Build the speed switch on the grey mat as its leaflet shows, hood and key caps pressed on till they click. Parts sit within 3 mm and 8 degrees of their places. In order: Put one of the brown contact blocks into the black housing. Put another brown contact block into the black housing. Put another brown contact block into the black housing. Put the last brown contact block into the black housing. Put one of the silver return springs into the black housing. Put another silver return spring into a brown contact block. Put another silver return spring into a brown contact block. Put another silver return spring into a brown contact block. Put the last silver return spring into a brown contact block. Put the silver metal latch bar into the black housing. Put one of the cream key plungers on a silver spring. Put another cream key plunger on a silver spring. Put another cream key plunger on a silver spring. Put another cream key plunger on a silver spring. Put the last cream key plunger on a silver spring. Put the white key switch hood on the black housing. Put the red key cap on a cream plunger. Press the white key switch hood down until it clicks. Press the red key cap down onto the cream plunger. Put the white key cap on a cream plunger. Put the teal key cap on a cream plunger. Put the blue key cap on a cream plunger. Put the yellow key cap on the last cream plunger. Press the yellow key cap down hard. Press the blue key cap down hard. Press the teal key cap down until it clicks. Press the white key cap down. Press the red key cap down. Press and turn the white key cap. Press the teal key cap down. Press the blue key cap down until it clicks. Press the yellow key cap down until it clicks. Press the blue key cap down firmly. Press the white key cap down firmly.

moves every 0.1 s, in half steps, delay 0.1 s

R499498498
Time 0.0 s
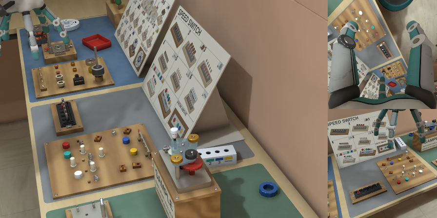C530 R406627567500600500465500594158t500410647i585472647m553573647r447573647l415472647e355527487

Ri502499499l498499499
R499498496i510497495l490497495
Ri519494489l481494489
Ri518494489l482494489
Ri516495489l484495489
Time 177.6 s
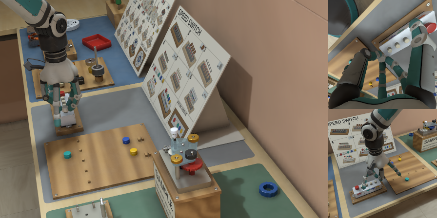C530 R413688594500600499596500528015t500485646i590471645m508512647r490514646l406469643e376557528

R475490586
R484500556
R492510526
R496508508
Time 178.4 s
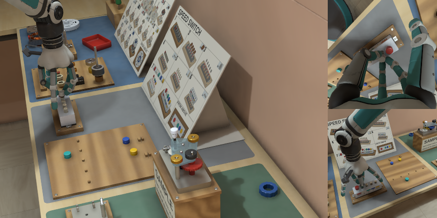C530 R408688614500600500596500527015t500485646i590471645m508512647r490514646l407470644e374567537

R497502499
R496506499
R497508499
R499508498502500499500
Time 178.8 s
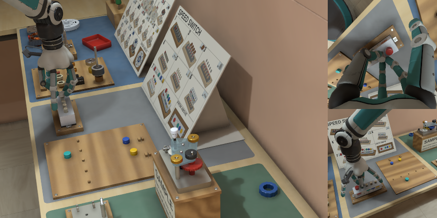C530 R408689615500600500596500527015t500485646i590471645m508512647r490514646l407470644e374568538

R499510498
R499508498
hold
hold
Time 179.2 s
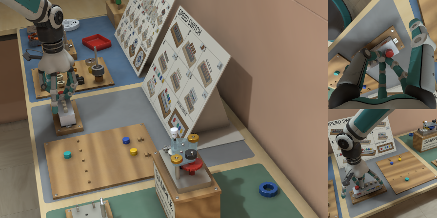C530 R408691615500600500596500527015t500485646i590471645m508512647r490514646l407470644e374569538

R499498496
hold
hold
Rt500505497m496495497r503496498l501500500
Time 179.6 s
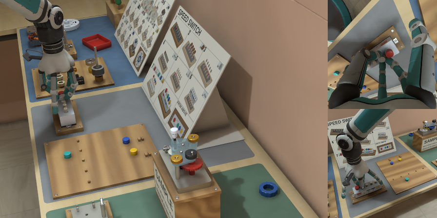C530 R408691615500600501596500527015t500485646i590471645m508512647r490514646l407470644e374569538

R499500498t500501499m499499499r501499499l501500500
Rt500499500m500501500r500501500l499500500
Rm501501500r499501500l499500500
Rr499501500
Rt500499500m501501500r499501500
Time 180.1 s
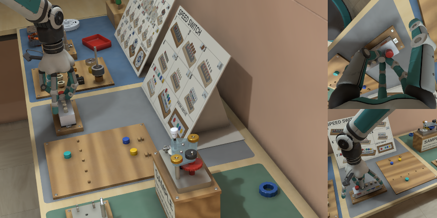C530 R408691615500600501596500527018t500484647i590471645m509513647r489515646l407470644e374569538

Rt500496500m502503500r498503500
R499494496t500491500i510497495m505507500r496506500l492497495
R498482494t500489500i515495491m507509500r494508500l487495491
R500472487t500491500i515495490m506508500r494507501l486495490
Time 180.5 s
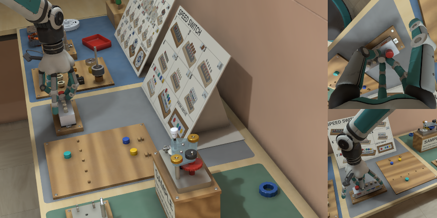C530 R408691615500600501596500527025t500479647i592470644m511516647r487518646l405469643e374569538

R507472458i512496491r497504501l488496491
R513478424i509497493l492498493
R516492400i507498495
R519506389l496499497
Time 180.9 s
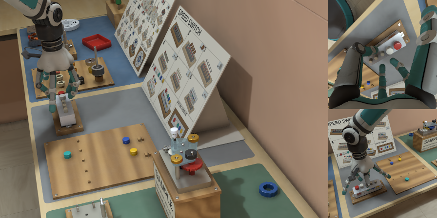C530 R410686606500600501596500527043t500471647i608465633m517523647r482524647l390464632e374561532

R520512386i502499498r500499500l498499498
R521514384l497499497
R521514382
R519514384
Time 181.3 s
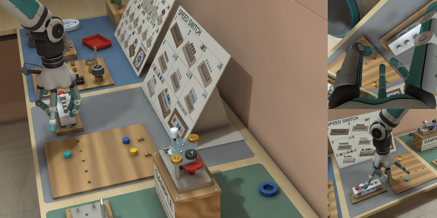C530 R415689578500600501596500527043t500471647i611464630m517524647r482524647l388464630e378550518

R518516393
R516518407
R511520437
R505520469
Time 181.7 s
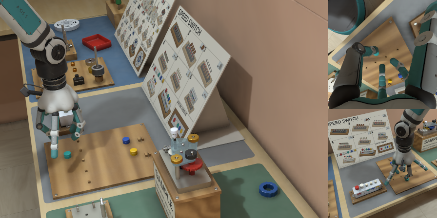C530 R419693557500600501596500527043t500471647i611464630m517524647r482524647l388463629e381547512

R500512487
hold
hold
hold
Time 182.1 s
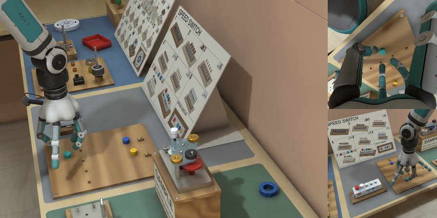C530 R419696553500600501596500527043t500471647i611464630m517524647r482524647l387463629e383547512

R500510500t500502500m499498500r502498500
R498524501497500499500t500505500m497496500r504496500
R497528499m497496500r504496500
R499526498t500505500m497495500r504495500
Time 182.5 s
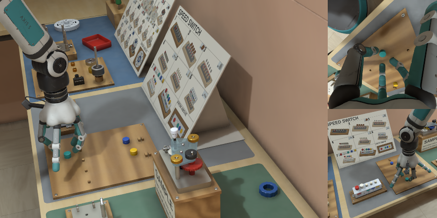C530 R419700554500600499596500527037t500474647i611464630m516521647r485521647l387463629e384549514

R499520498t500505500m497495500r503495500
R499512498t500505500m497495500r503495500
Rt500505500m496495500r503495500
Rt500505500m496495499r504495499
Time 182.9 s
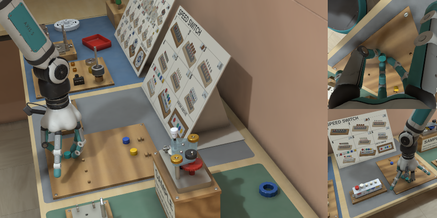C530 R419704554500600499596500527024t500480647i611464630m512516647r488516647l387463629e386552516

Rt500505500m496495499r504495499
Rt500505500m496495500r504495500
Rt500502499i501500499m498498499r502498499
Rt500505496i499500500m497496496r503496496l503501503
